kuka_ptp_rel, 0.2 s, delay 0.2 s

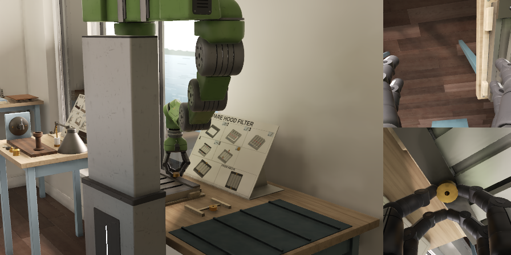R joints -63 43 3 45 144 111 60, 337 310 57, 0 0 -100, -84 54 0, 21, tips 18 -18 146, 18 18 146, -18 5 141, -18 -6 141. L joints 62 -17 67 63 119 149 134, 270 553 148, 0 0 -100, -23 -97 0, 126, tips 18 74 147, 18 -74 147, -18 -74 147, -18 74 147. Torso joints 791. Base. Camera -861 -1152 626, 65 74 -20, 75 -66 0

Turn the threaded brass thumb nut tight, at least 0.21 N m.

R: PTP_REL {A1 0.42, A2 -1.73, A3 0.04, A4 3.11, A5 -1.30, A6 1.75, A7 24.24}
R: GRIP(6.2)
